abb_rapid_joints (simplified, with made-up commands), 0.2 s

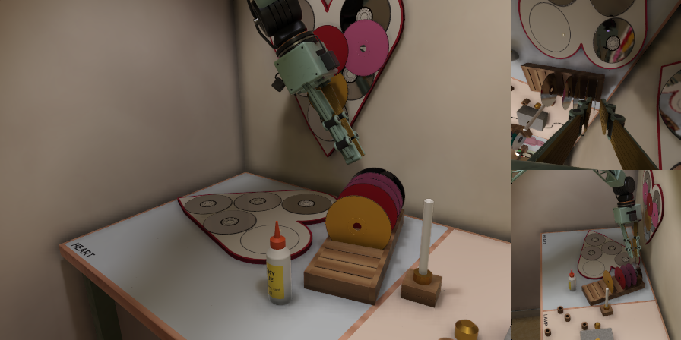R joints -17 54 86 140 -51 119, 917 103 162, 11 -49 -87, 96 28 -4, 20. Torso joints 230. Camera 192 -330 411, 67 67 -32, 69 -72 -6
MoveAbsJ [-17.4,53.9,85.8,140.0,-50.5,119.1], v10, fine, tool0;
g_MoveTo 20.0;
Set_torso [229.7];

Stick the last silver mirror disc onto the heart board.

MoveAbsJ [-16.7,55.1,86.1,138.8,-49.1,119.9], v150, fine, tool0;
